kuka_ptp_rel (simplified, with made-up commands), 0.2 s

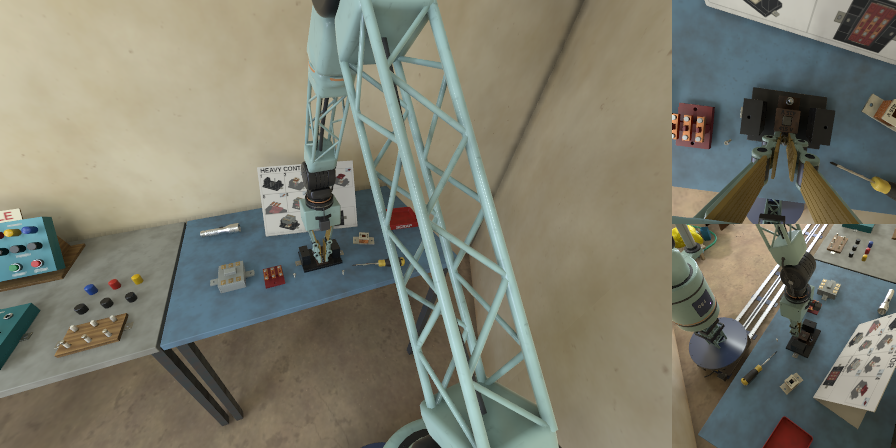R joints 0 37 117 0 25 2, 705 0 56, 0 0 -100, -3 -100 0, 12. Torso joints 143. Base. Head -20 38. Camera 61 180 725, 74 -27 -61, -34 -94 0

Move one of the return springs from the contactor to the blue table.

PTP_REL {A1 0.00, A2 -0.83, A3 -0.23, A4 0.01, A5 1.07, A6 -0.01}
GRIP(0.0)
